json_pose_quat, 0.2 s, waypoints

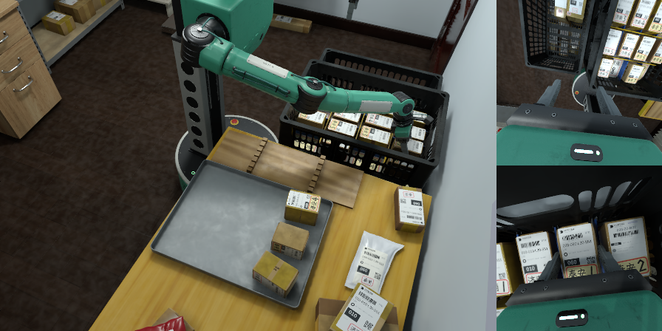R 810 54 733, 39 4 -92, 11 -99 0, 71. L 415 323 1050, 0 0 -100, 11 -99 0, 72. Base. Camera 771 -1138 1916, -30 53 -79, 87 49 0
{"right": {"position": [0.810, 0.054, 0.733], "rotation": [0.010, -0.978, -0.054, -0.201], "gripper": 0.071}, "left": {"position": [0.415, 0.323, 1.050], "rotation": [0.002, -0.998, -0.056, 0.001], "gripper": 0.072}, "base": [0.000, 0.000, 0.000]}

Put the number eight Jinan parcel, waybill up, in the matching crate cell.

{"right": {"position": [0.810, 0.054, 0.754], "rotation": [0.010, -0.978, -0.054, -0.202]}, "left": {"position": [0.414, 0.323, 1.050]}}
